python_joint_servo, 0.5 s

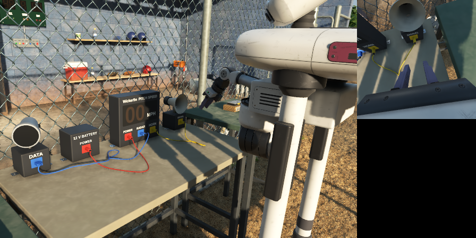R joints 89 96 -80 84 98 -66 -5, 757 -420 168, 57 0 -82, 0 -100 0, 35. Torso joints 555. Base. Camera -85 730 500, 64 -72 -28, -74 -67 4
arm.servo_j([1.557, 1.682, -1.395, 1.461, 1.709, -1.149, -0.079])
arm.gripper.move(0.035)
torso.move(0.555)
base.move(0.000, 0.000, 0.000)

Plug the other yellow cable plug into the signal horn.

finish()
